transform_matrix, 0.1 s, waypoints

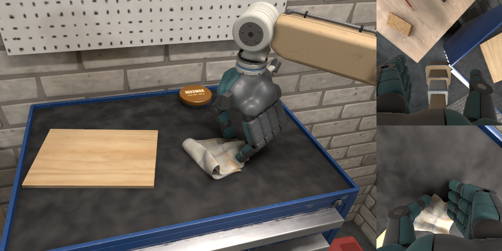R 395 -564 989, -1 -5 -100, -97 24 0, 43, tips 0 -35 179, 43 33 183, 14 33 183, -14 33 183, -43 33 183. L 654 -25 1133, 0 0 -100, 0 -100 0, 156, tips 0 97 180, 43 -93 183, 14 -93 183, -14 -93 183, -43 -93 183. Camera 230 3 1456, 38 -70 -61, -87 -50 4
right matrix: -0.242 -0.970 -0.011 0.395 -0.969 0.243 -0.052 -0.564 0.053 -0.002 -0.999 0.989; gripper: 0.043; thumb: 0.000 -0.035 0.179; index: 0.043 0.033 0.183; middle: 0.014 0.033 0.183; ring: -0.014 0.033 0.183; little: -0.043 0.033 0.183
left matrix: 1.000 0.004 -0.003 0.654 0.004 -1.000 0.002 -0.025 -0.003 -0.002 -1.000 1.133; gripper: 0.156; thumb: 0.000 0.097 0.180; index: 0.043 -0.093 0.183; middle: 0.014 -0.093 0.183; ring: -0.014 -0.093 0.183; little: -0.043 -0.093 0.183

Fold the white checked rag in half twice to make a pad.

right matrix: -0.246 -0.969 -0.004 0.395 -0.968 0.245 -0.061 -0.564 0.060 -0.011 -0.998 0.999; gripper: 0.057; thumb: 0.000 -0.046 0.181; index: 0.043 0.042 0.184; middle: 0.014 0.042 0.184; ring: -0.014 0.042 0.184; little: -0.043 0.042 0.184
left matrix: 1.000 0.003 -0.001 0.655 0.003 -1.000 0.001 -0.025 -0.001 -0.001 -1.000 1.133
